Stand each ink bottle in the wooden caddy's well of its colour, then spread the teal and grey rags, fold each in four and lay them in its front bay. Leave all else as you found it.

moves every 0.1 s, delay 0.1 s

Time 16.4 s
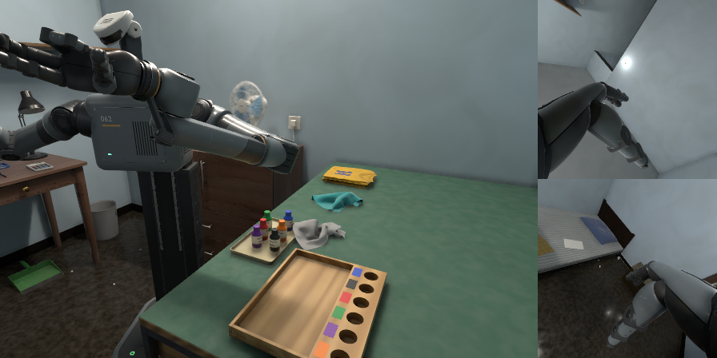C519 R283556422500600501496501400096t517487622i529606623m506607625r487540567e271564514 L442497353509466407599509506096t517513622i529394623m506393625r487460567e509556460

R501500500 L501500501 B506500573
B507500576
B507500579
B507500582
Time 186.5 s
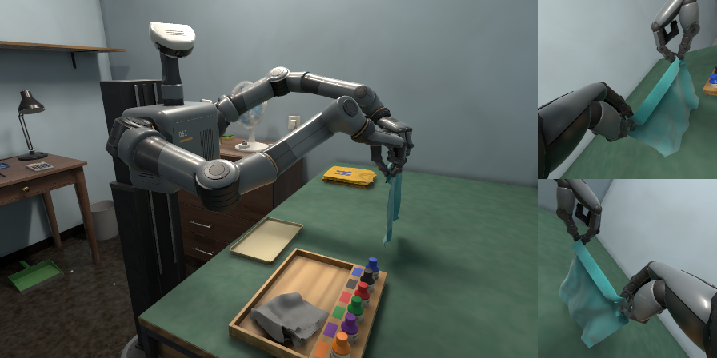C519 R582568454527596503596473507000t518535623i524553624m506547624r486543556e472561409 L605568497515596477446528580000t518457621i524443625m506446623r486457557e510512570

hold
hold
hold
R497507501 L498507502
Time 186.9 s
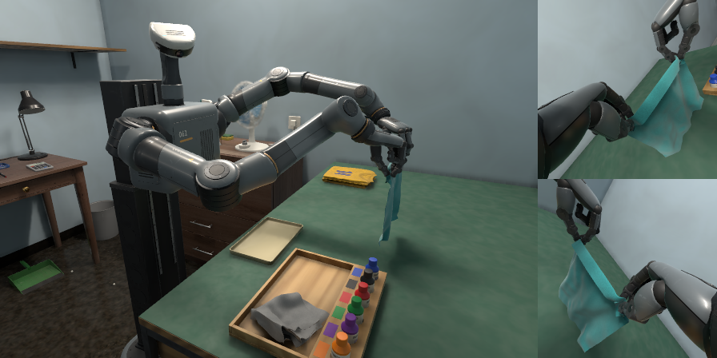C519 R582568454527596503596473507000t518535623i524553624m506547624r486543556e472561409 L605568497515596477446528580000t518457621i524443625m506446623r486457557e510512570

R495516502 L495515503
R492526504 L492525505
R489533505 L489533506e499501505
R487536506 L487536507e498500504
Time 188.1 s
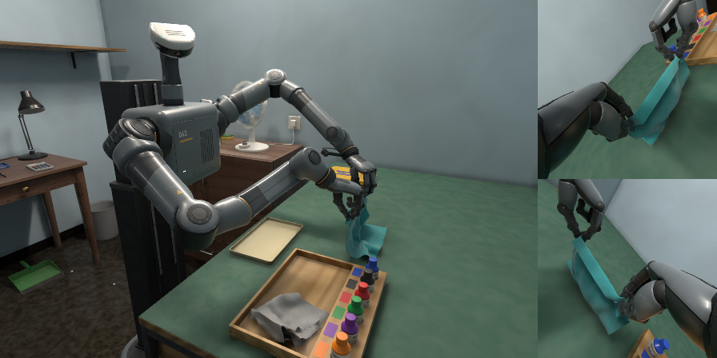C519 R557608468520598502598480507000t518535623i524553624m506547624r486543556e457586406 L580608510511598483445520581000t518457621i524443625m506445623r486457557e505514582

R473531514500500503500e486514500 L472531515502500502500
R474528513e485515500 L473528514
R475526513 L475526514
R476525512 L477524513
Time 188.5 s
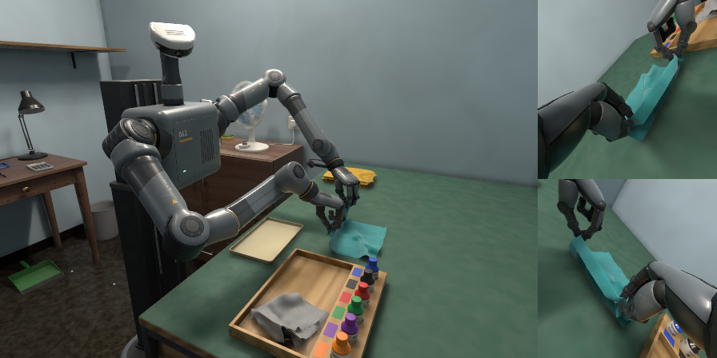C519 R546621474518598502598482506000t518535623i524553624m506547624r486543556e451592407 L568621516510598485445518581000t518457621i524443625m506445623r486457557e504515585

R478524511 L479523511e500502501
R485522508 L485521508e503502497
R491519505 L490518504e506503493
R495514502 L495515503501500500500
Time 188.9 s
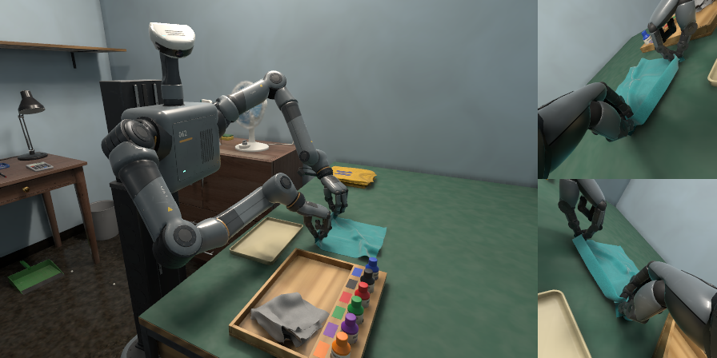C519 R539630478518598502598482506000t518535623i524553624m506547624r486543556e446597408 L561630520510598485445518581000t518457621i524443625m506446623r486457557e505516584

R497510501 L497510502e505500491
R498506500 L499505502e503500495
Le501500499
hold
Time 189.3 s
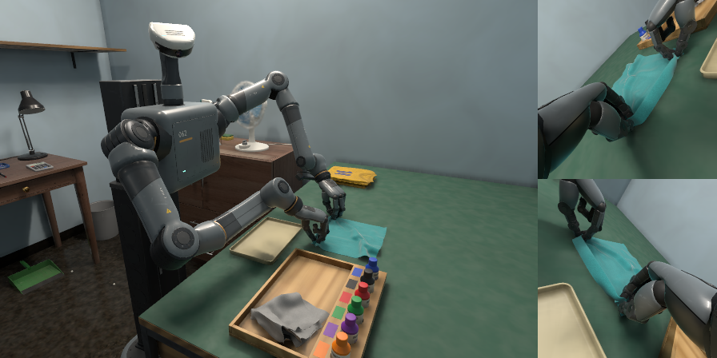C519 R538632478518598502598482507000t518535623i524553624m506547624r486543556e445598408 L561632520510598485445518582000t518457621i524443625m506445623r486457557e507516582

hold
R499503499t501515495 L499501501
R498503499t500508497i500501499m500501498r500499502 L498501502t500499499i500503498m500499499r500501502
R496503499t499492500i501514501m500518501r500499505 L496501503t499515502i501490500m500486501r500502506
R495502499t499481501i502522501m500527501r500496507 L495501504t499526502i502481500m500478501r500501506
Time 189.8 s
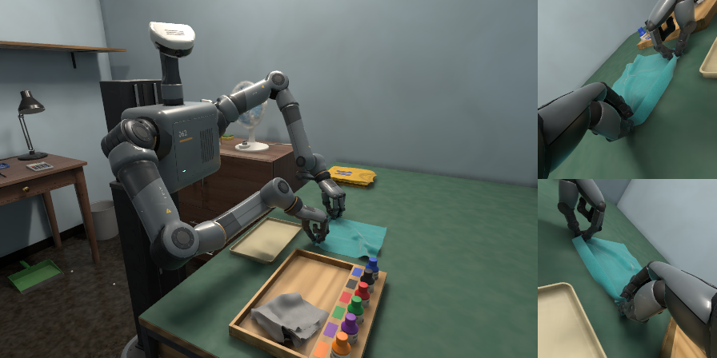C519 R538632478518598502598482507000t518537622i524556624m506549624r487542557e444598408 L560632521510598485445518582000t518457621i525442624m506444623r487458558e506516582

R495501499t499477502i502521501m500522501r500498507 L495500504t499527502i502480500m500479501r500501506
R495501499t499477501i501512500m500516499r500500506 L494501504t499526502i501488500m500488501r500501505
R495503499t499479501m500507500r500501504 L494502504t499523501m500496500
R495503499t499481500m500504500 L494503505500500501500t499521501r500500502
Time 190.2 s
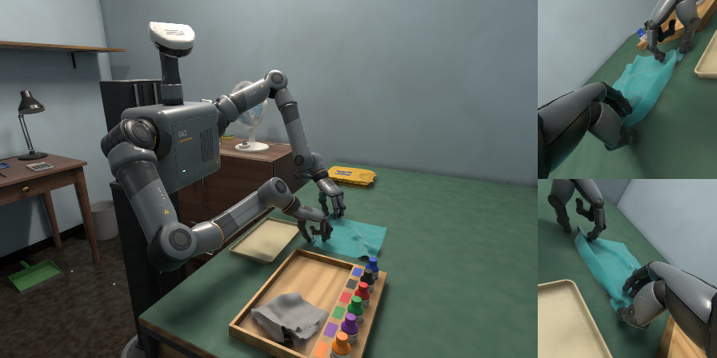C519 R536632478518598502598482507038t517522622i526577625m506576624r487540566e443598407 L558631522510598485445518582038t517477622i526422624m506422625r487460565e505515584

R494503499t499483500m500501500 L493504506t500519500m500501500
R494504499t499485500 L493504506
R495504499 L493504506t500515500
R495504499t499490501 L493504506t500513501
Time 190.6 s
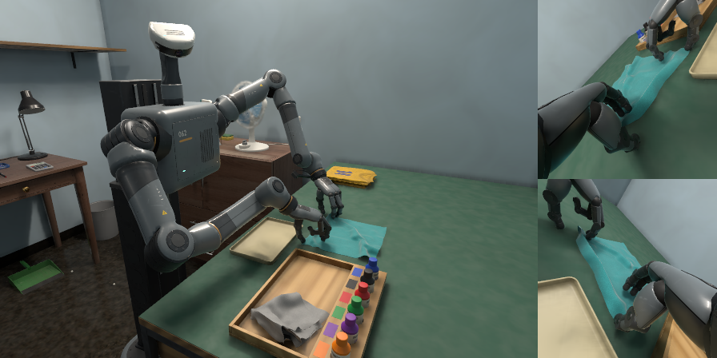C519 R534631477518598502598482506048t517513622i526577624m506578625r487540567e442599406 L556631524510598485445518582047t517486622i526422625m506423625r487460567e503515586

R495504499t499491501 L493505505
R494503499t499492501 L493504505t500511501
R495499499t499494501 L493500505t500511501
R496493499t499495500 L494493504t500510501
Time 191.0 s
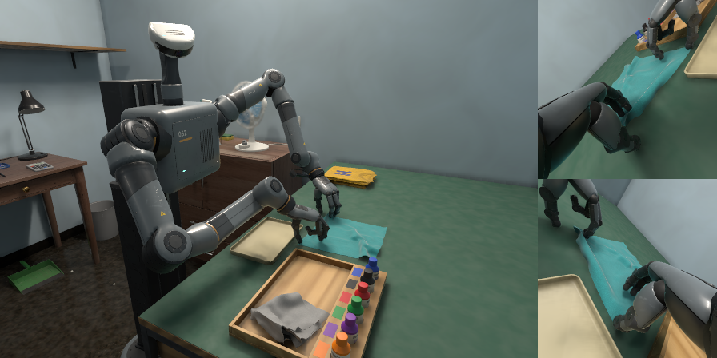C519 R532631477517598502598482506050t517511624i526577624m506578624r487540567e441599406 L554631525510598486445517582049t516488623i526422625m506423625r487460567e502514587

R498481500t500498500e505493495 L497482501t500506500
R501472499500501500500t501506500 L499473499t500493500
R508473495500506502500t501509500 L500474500t500489500
R514479491501511504500 L502479502t500490500
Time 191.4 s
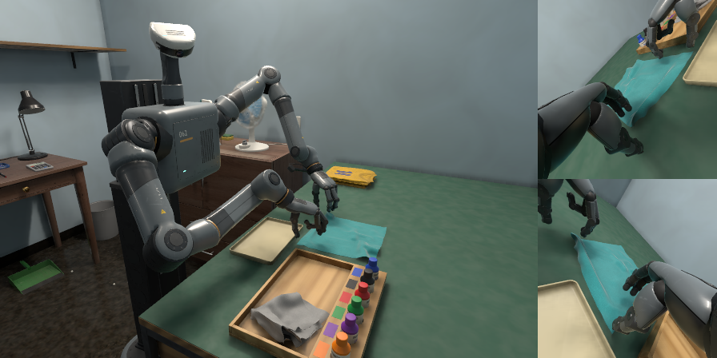C519 R531622476517599501598483505052t516509624i526578624m506578624r487540567e444596405 L553623526510598486445518582054t516492624i526422625m506423625r487460567e496509591

R522485487501517505500 L505485504
R527490483501522506500 L506489504
R529491481502524507500 L506491504
R527491481502523507500 L506491504
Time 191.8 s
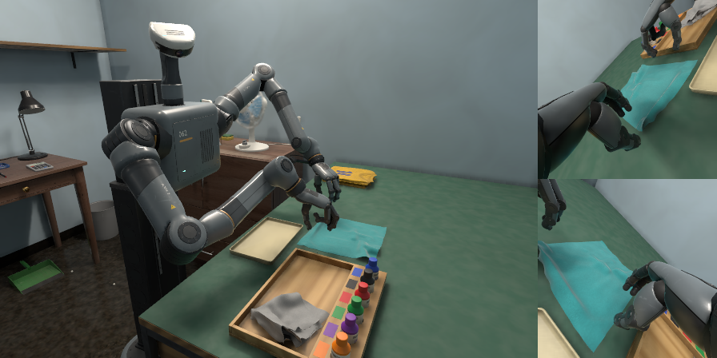C519 R541617470508600500597492477046t517515624i526578624m506578624r487540567e454594413 L555616528510598486445517582046t516485624i526422625m506423625r487460567e492509595

R522493485501519506500 L504493504
R516495490500514504500e517490511 L503495503
R508497495500507501500
R502499498500502500500
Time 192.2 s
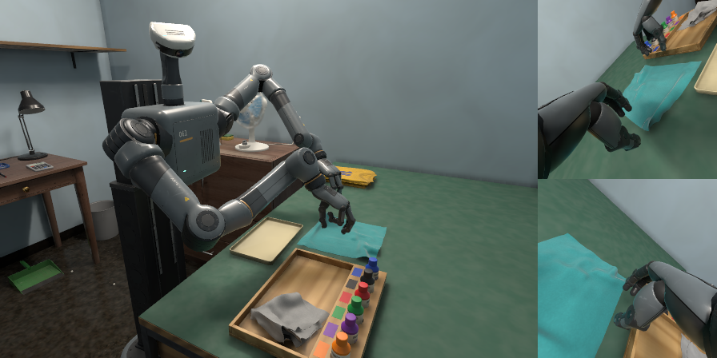C519 R550614464500600500589500453046t517515624i526578624m506578624r487540567e461591418 L557614529510598485445517582046t516485624i526422625m506423625r487460567e490510597

hold
hold
R500500500
L500499500
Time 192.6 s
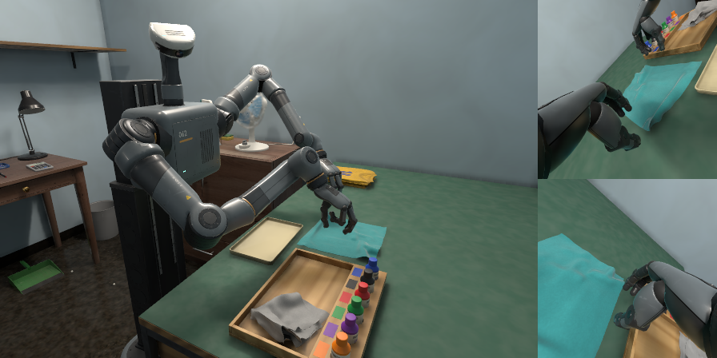C519 R550614464500600501588500453046t517515624i526578624m506578624r487540567e461591418 L557613529510598486445517582046t516485624i526422625m506423625r487460567e490510597

L501498500499501501500
L502497500499501502500
L504497501499501503500e496517514
L506496501499500504500e494524519
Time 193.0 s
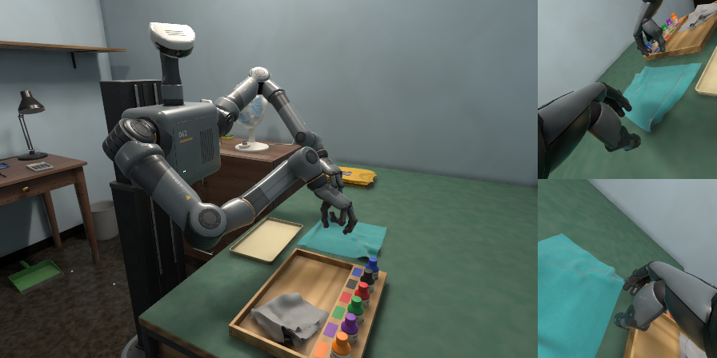C519 R550614464500600501588500453046t517515624i526578624m506578624r487540567e461591418 L558612529507599484445517582046t516485624i526422625m506423625r487460567e489514601

L507497502499500504500e494531520
L508498503500499504500e494536519
L510501503502497504500e496542517
L513503501503496504500e500548513
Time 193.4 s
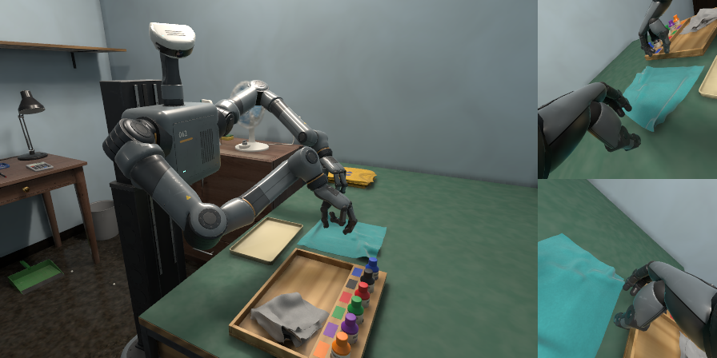C519 R550614464500600501588500453046t517515624i526578624m506578624r487540567e461591418 L561612531501599485443513581046t516485624i526422625m506423625r487460567e486530610

L515505499504494504500t500499500e501551509
Re500500500 L516506497505491503500e505552502
L518506494506489502500e507551496
L519505490506488501500e511550489
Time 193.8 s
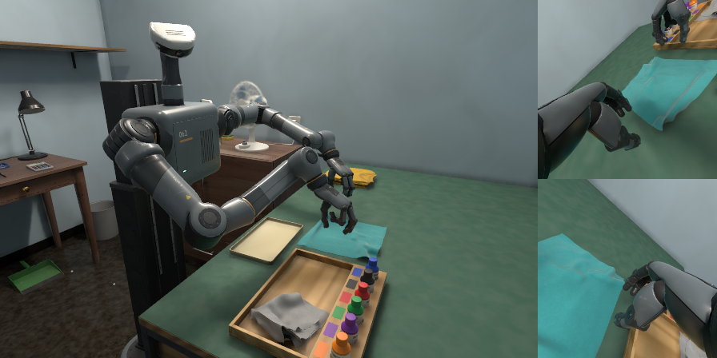C519 R550614464500600500588500453046t517515624i526578624m506578624r487540567e461591418 L568614530497600492433504574045t517484624i526422625m506423625r487460567e488553611

L518504487505487500500e511549484
L517501485505486499500e511544481
L515499485504486498500e511537479
L512497484503488498500e510530480
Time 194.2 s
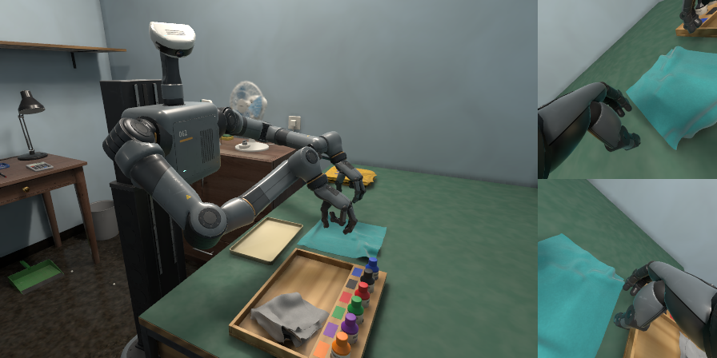C519 R550614464500600500588500453046t517515624i526578624m506578624r487540567e461591418 L576615524497600498419499558045t517484624i526422625m506423625r487460567e493572603

L509496486502490498500e509523481
L507497489501492498500e507517485
L504497492501494498500e504511490
hold
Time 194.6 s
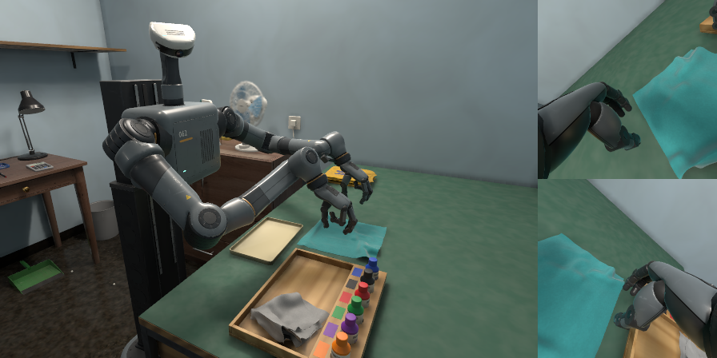C519 R550614464500600500588500453046t517515624i526578624m506578624r487540567e461591418 L579614519500600500412500547045t517484624i526422625m506423625r487460567e497580596

hold
L500500500
hold
hold
L504502495499500499500
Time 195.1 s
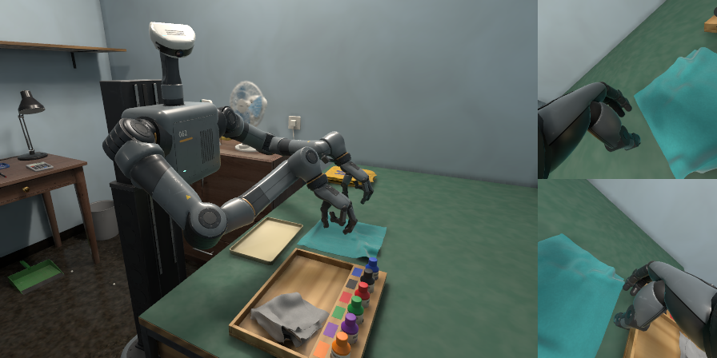C519 R550614464500600501588500453046t517515624i526578624m506578624r487540567e461591418 L579614519500600500412500547045t517484624i526422625m506423625r487460567e497580596

L509505489498500497500
L514509483497500494500
L518511478496500492500
L520512476495500491500
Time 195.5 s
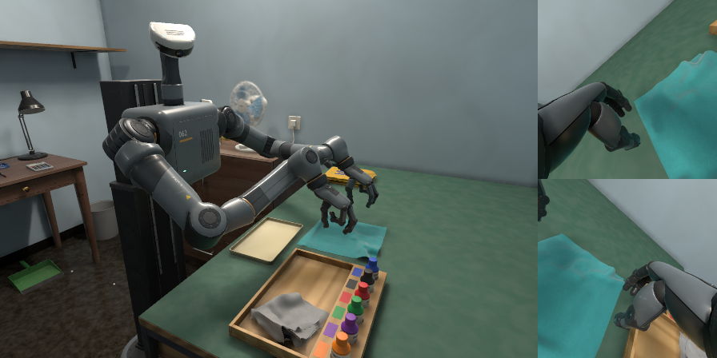C519 R550614464500600500588500453046t517515624i526578624m506578624r487540567e461591418 L585617512508600496412509547045t517484624i526422625m506423625r487460567e499584590

L520512476495500491500
L519512475495500491500
L519512476495500491500
L519513477496500492500
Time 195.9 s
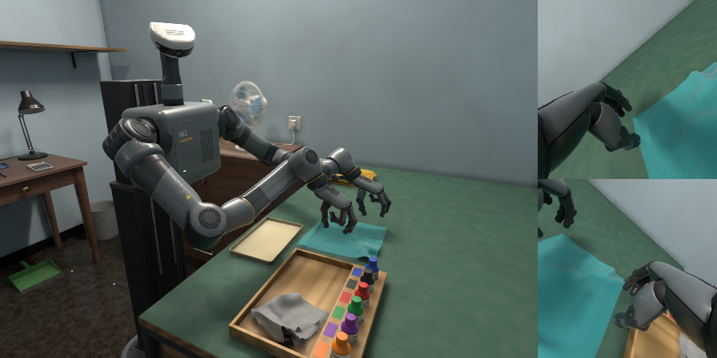C519 R550614464500600500588500453046t517515624i526578624m506578624r487540567e461591418 L594622501520597489414523546045t517484624i526422625m506423625r487460567e501591581

L517513480496500493500
L510514487497500495500
L503516495
L500513500
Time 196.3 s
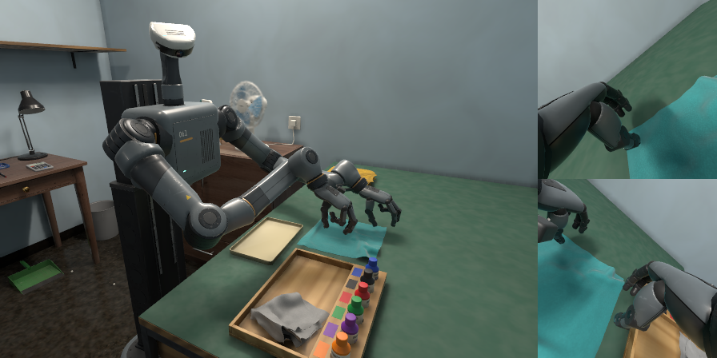C519 R550614464500600501588500453046t517515624i526578624m506578624r487540567e461591418 L599629495526595485416530545045t517484624i526422625m506423625r487460567e501596574

L501509501
L504504498
L508504497
L512504495t500499499
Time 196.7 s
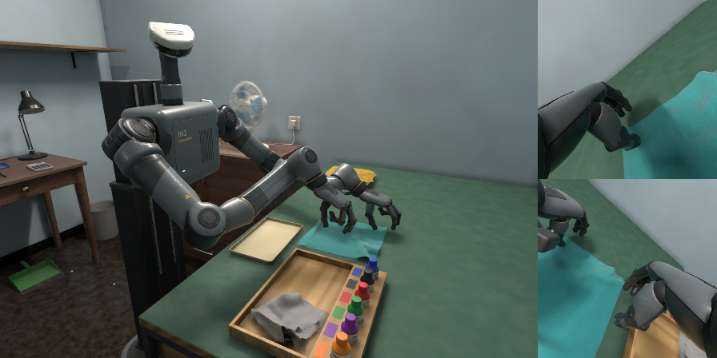C519 R549614464500600500588500453046t517515624i526578624m506578624r487540567e461591418 L601630494527595485416530545046t516485624i526422625m506423625r487460567e501596572

L513504495
L513504495
L513504495t501498500
L510504496t501498500
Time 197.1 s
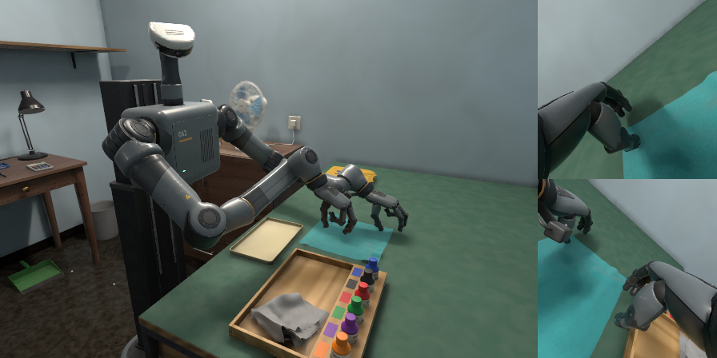C519 R549614464500600500588500453046t517515624i526578624m506578624r487540567e461591418 L606630492526595485416530545046t517485623i526422625m506423625r487460567e505594568

L505502498
L502491500
L499480503500500500500t501497501
L488476511502500503500t500499501
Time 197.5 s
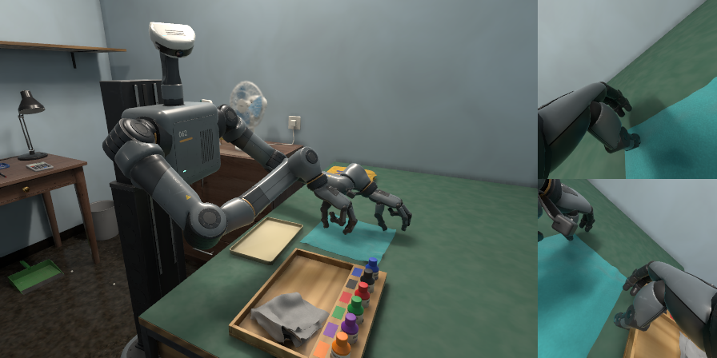C519 R550614464500600501588500453046t517515624i526578624m506578624r487540567e461591418 L607626492526595485416530545044t517483623i526422625m506423625r487460567e506593568

L475479521504500507500t500501500
L467483528505500509500e493485534
L464486532506500511500
L463487534506500512500
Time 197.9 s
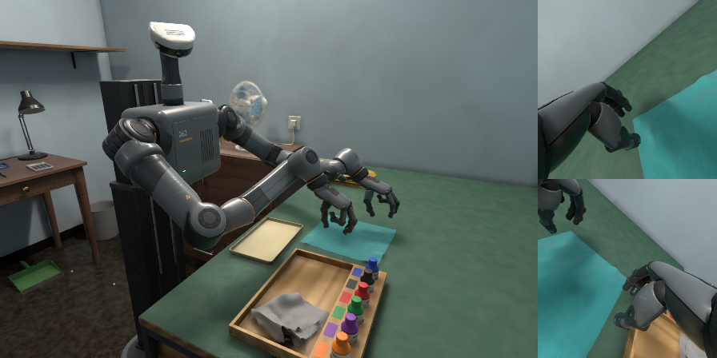C519 R550614464500600501588500453046t517515624i526578624m506578624r487540567e461590418 L594619503515599492413517546045t517484623i526422625m506423625r487460567e503587582

R500500500 L463487531506500512500
L470489524505500510500
L479493517504501507500
L489497509
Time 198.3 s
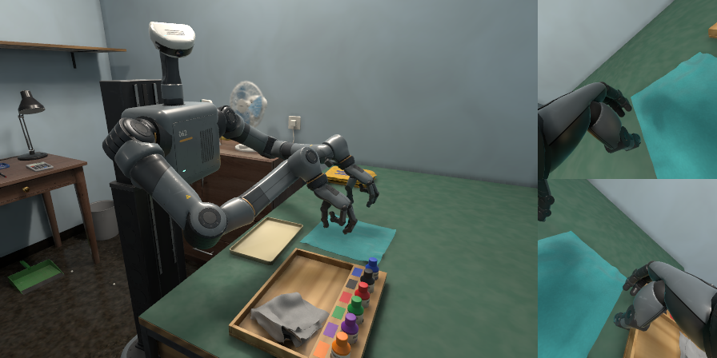C519 R550614464500600501588500453046t517515624i526578624m506578624r487540567e461590418 L581614514502600499412502547045t517484623i526422625m506423625r487460567e499582592

L497499503501500502500
hold
L500500500
hold
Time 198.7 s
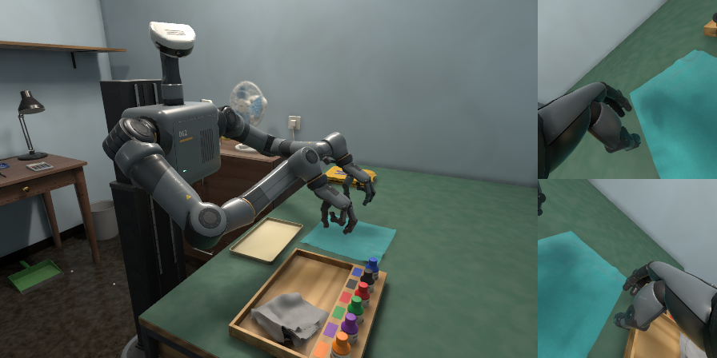C519 R550614464500600501588500453046t517515624i526578624m506578624r487540567e461590418 L580614515500600500412500547045t517484623i526422625m506423625r487460567e499581593

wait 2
R503505499500501500500 L502505497500501500500
R506511499 L505511493500502500500
R510518500500502500500 L509517488500503500500
R513523501500502500500 L511522485500504500500
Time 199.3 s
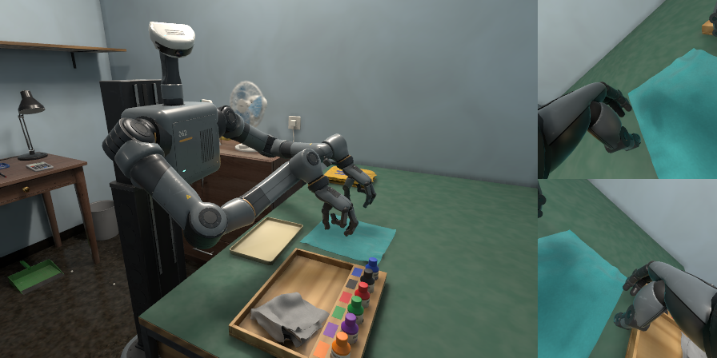C519 R552617464500600500588500452046t517515624i526578624m506578624r487540567e461591420 L581617513500600500413500549045t517484623i526422625m506423625r487460567e500583590

R513525501499502500500 L512525485500504500500
R512524500499502500500 L511524486500504500500
R508522500500502499500 L507522490
R504519500 L503518495
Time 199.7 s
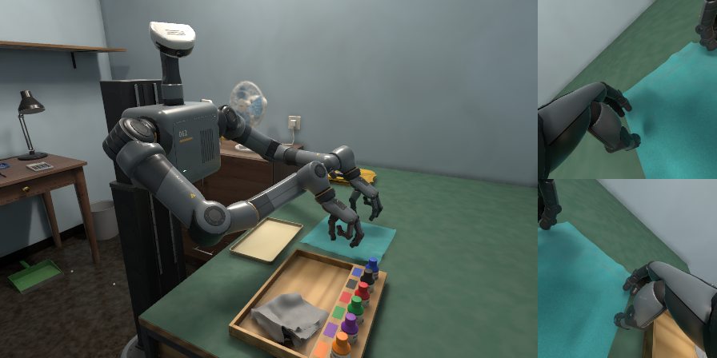C519 R557628464499600499586500449046t517515624i526578624m506578624r487540567e462592424 L586628507499600500416499554045t517484623i526422625m506423625r487460567e503586583

R501514500 L500513498
R500509500 L499509499
L500505500
Rt500501500 L500503501500501500500m500499500
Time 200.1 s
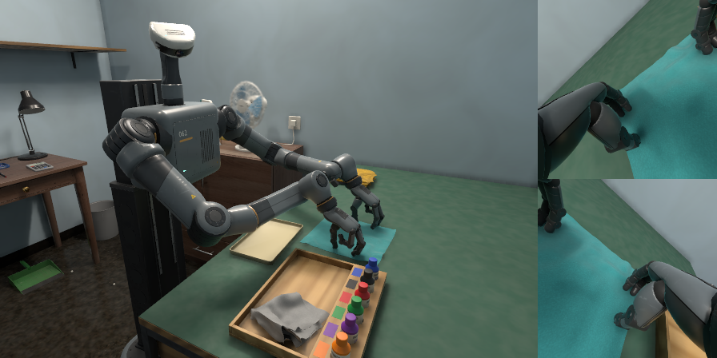C519 R558633464500600500586500449046t517515624i526578624m506578624r487540567e462593424 L587632506500600500416500554045t517484623i526422625m506423624r487460567e502588582

hold
hold
Rt500502500i500498500m500497500 Lt499497500i500503500m500502500
Rt500505500i500495500m500495500 Lt499495500i500505500m500504500
hold
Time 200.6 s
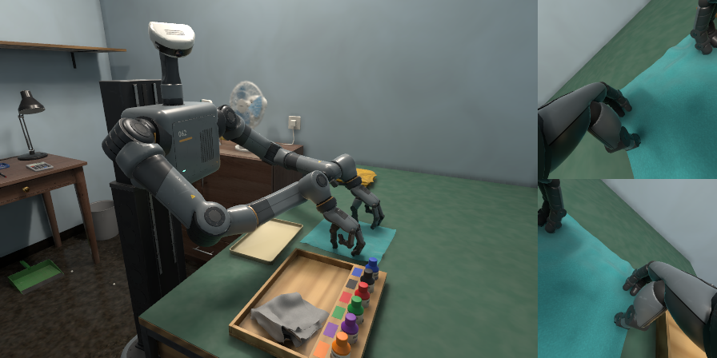C519 R558633464500600500586500449044t517516624i526577624m506576624r487540567e462593424 L587632506500600500416500555044t517483623i526423625m506424624r487460567e502588582

Ri500496500m500495500 Lt500496500i500505500m500504500
Rt500506500i500496500m500495500 Lt500496500i500505500m500504500
Ri500496500m500495500 Lm500504500
Rt500506499i500496500m500495500 Lt500496500i500505500m500504500
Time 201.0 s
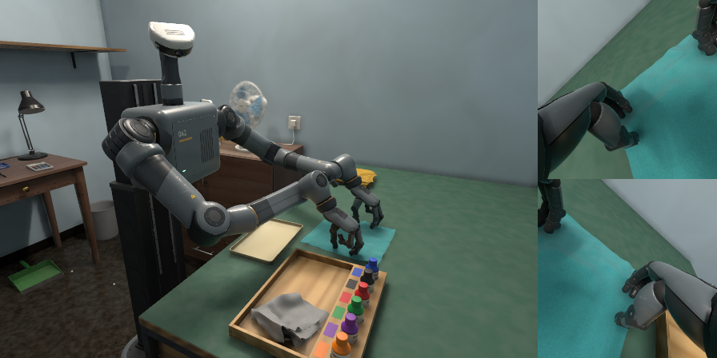C519 R557633464500600500586500449036t516518624i526571624m506570625r487540567e462593424 L587632506500600500416501555035t517479623i526426625m506429624r487460567e502588582

Rt500507499i500496500m500495500 Lt500496500i499505500m500504500
Ri500496500m500495500 Lt500496500i499506500m500504500
Rt501506500i500496500m500495500 Lt500496500i499506499m500504500
Ri500496500m500495500 Lt500496500i499507499m500504500
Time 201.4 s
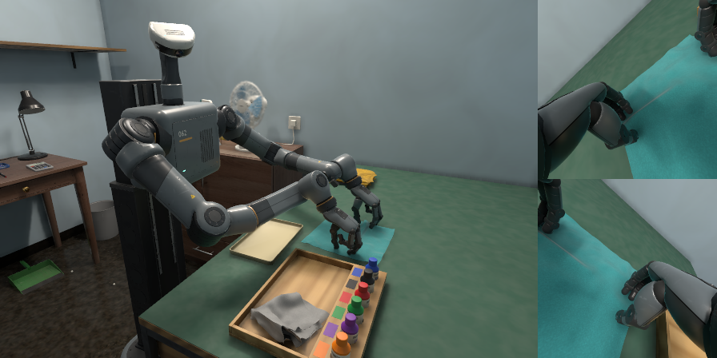C519 R558633464500600500586500449027t516522624i525566624m506564625r487540567e462593424 L587632506500600500416501555027t517475624i526430625m506433624r487460567e502588582

Rt501506500i500496500m500495500 Lt500496500i499507499m500504500
Rt500507500i500496500m500495500 Lt500496500m500504500
Rt500507500i500496500m500495500 Lt500495500i500504500m500504500
R501503499t500508500i500496500m500495500 Lt500495500i500503500m500504500
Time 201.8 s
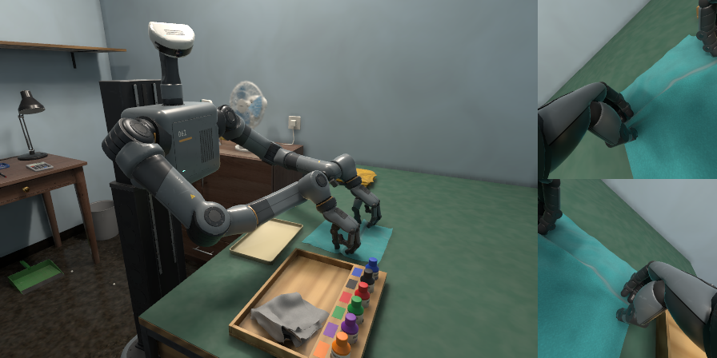C519 R557633464500600500586500449018t516525624i525561625m506558625r487540567e462593424 L586632506500600500416500555018t517472624i525437624m506438624r487460567e502588582

Rt501508499i500495500m500495500 Lt500494499i500503500m500505500
Rt501504499i500495500m500495500 Lt500493499i500504500m500505500
Ri500495500m500494500 Lt500493499i500504500m500505500
Ri500495500m500494500 Li500504500m500505500
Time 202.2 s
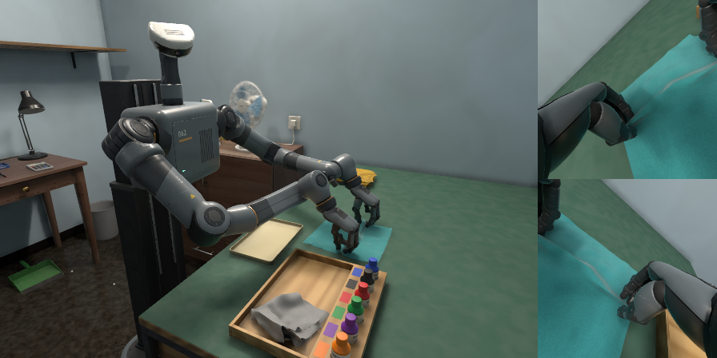C519 R557633464500600500586500449009t516528624i524556625m506552625r487540567e462593424 L586632506500600500416500555010t516468624i525441624m506444624r487460567e502588582

Ri500495500 Lt500495500i500504500m500505500
Ri500495500 Lt500496500i500505500m500505500
Rt501507499i500498499m500498499 Lt500496500i500505500m500505500
Rt501514497i500495498m500495497r500500498 Lt500495500i499505500m500503500
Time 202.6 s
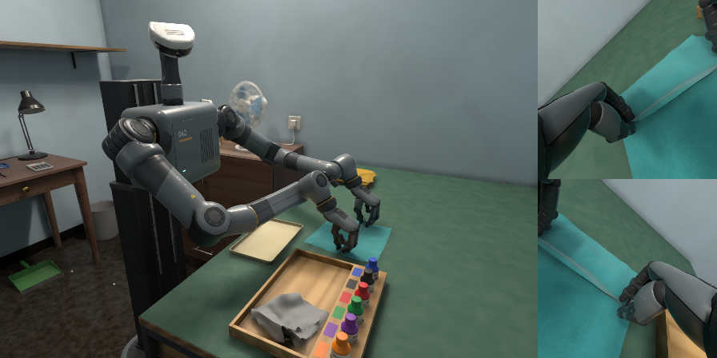C519 R558633464500600500586500449004t517528624i524550625m506547625r487540567e462593424 L587632506500600500416500555001t516464624i524445625m506448625r487460567e502588582

Rt502521494i499493497m500492495r500500497 Lt500494499i499506499m500500499
Rt502521493i500494497 Lt501493500i499506499
Rt502520494r500500497 Lt501491497m500506498r500500499
Rr500500497 Lt502484494i499509496m500510496r500500497
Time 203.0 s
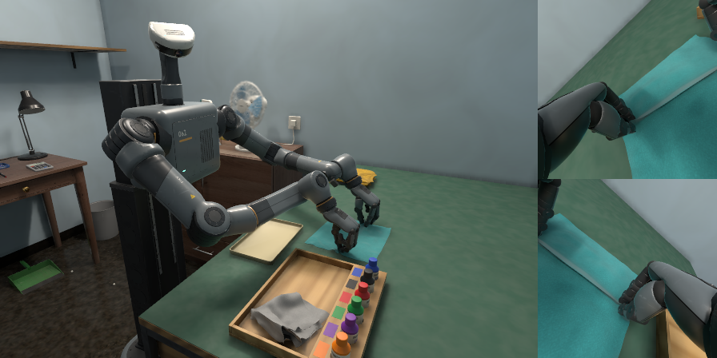C519 R558633464500600500586500449000t517532623i523546623m506544623r487540564e462593424 L587632506500600500416500555000t516463625i524447626m506448625r487460567e502588582

Rr500500497 Lt503478491i499513495m500513495
Rt502520494r500500497 Lr500500497
Ri499493497r500500497 Lr500500497
Lm500511494r500500497
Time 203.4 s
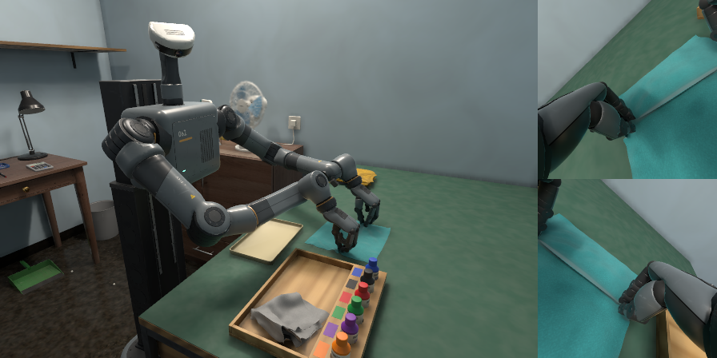C519 R558633464500600500586500449000t517533624i523546623m506544623r487540560e462593424 L587632506500600500416501555000t516463624i524448625m506451625r487460563e502588582

Rt502520493r500501498 Lr500500497
Rr500501498 Lr500500497
R500501499 L499503501
R500496499r500501499 L499498501r500499498
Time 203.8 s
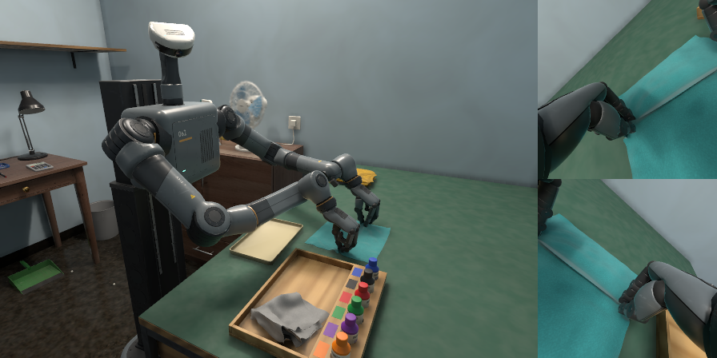C519 R557633464500600500586500449000t517534624i523546623m506545623r487541558e462593424 L587632506500600500416501555000t516463624i524448625m506451625r487460559e502588582

R501489499 L499491501r500499498
R500481500r500501499 L500483501
R499478500e505493496 L500477501r500499499
R499480500 L500479500
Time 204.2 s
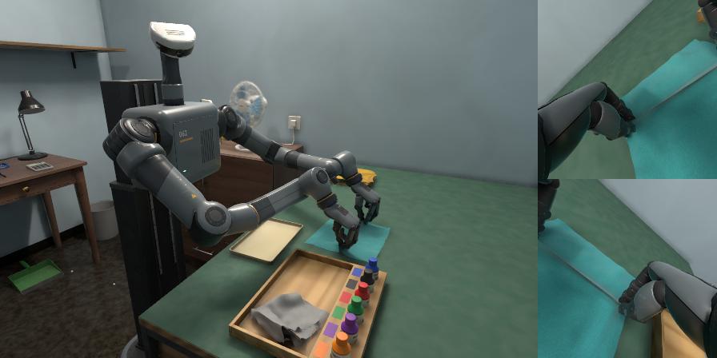C519 R558627464500600500586500449000t517534624i523546623m506545623r486542557e463591423 L587627506500600500416500555000t516463624i524449625m506451625r487459557e503586583

R500485500 L500484500r500499499
R501491500 L500491500
R500497500
hold
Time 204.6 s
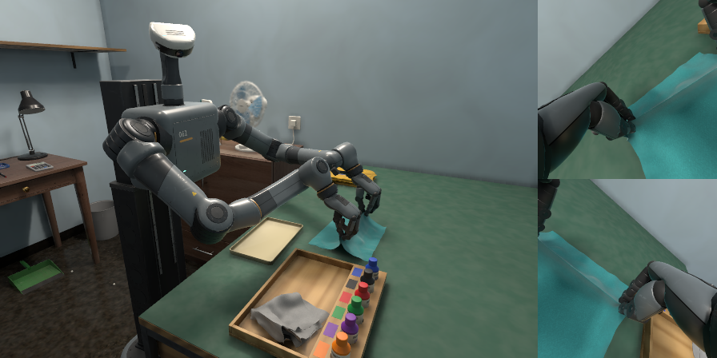C519 R558622464500600500586500449000t517534624i523546623m506545623r486542556e464590423 L586621506500600500416500555000t516463624i524449625m506451625r486458556e504584584

hold
hold
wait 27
R504493497 L503493498500499500500
R509485495500499500500e509486494 L507485496500498500500
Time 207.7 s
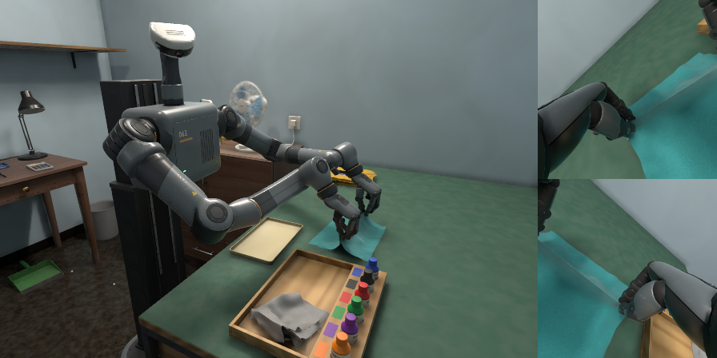C519 R558622464500600500586500449000t517534623i523546624m506545623r486542556e464589423 L587621506500600500416500555000t516463624i524449625m506451625r486458556e505584583

R515476492e514476490 L510476494500498500500
R519469489500498500500e515475494 L513470493500497500500
R520466488 L514466492500497500500
R519466488500498500500 L514467492500497500500
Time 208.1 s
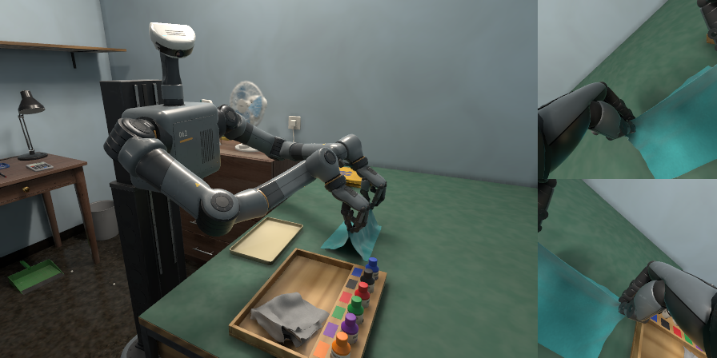C519 R565611460500600500587500451000t516534623i523546624m506545623r486542556e470579421 L592610503500600500414500551000t516463624i524449625m506451625r486458556e511580579

R518468489 L513469493500497500500
R515473491500499500500 L509473495500497500500
R503487498500499500500 L499486500
R490500504 L488500506500499499500
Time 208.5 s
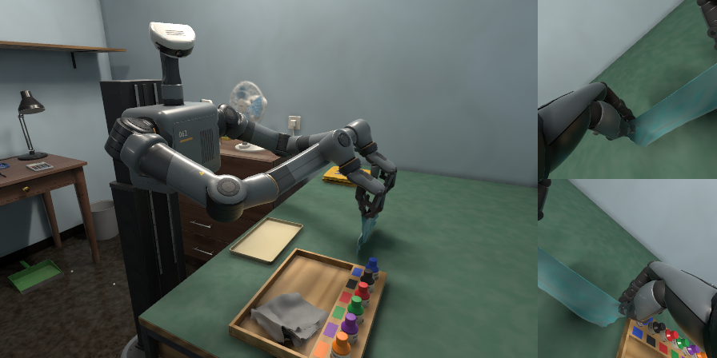C519 R572598456500600500588500452000t516534623i523546624m506545623r486542556e474573422 L596598500499600500412500548000t516463624i524449625m506451625r486458556e515576575

R480512510 L479512511e486505520
R475519513 L474519514
R473523514 L472522515
R473523514e486518494 L473523514
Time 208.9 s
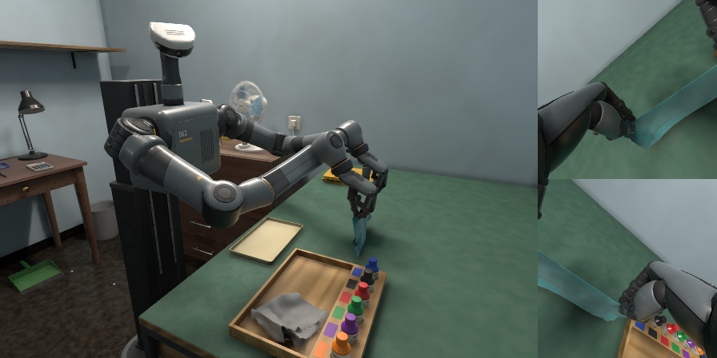C519 R563604460500600500588500453000t516534623i523546624m506545623r486542556e469581420 L587604505500600500412500547000t516463624i524449625m506451625r486458556e507580585

R473523514e487516494 L474523514
R474524513 L475523513500500501500
R475524513 L475523513
R476524512 L476524513
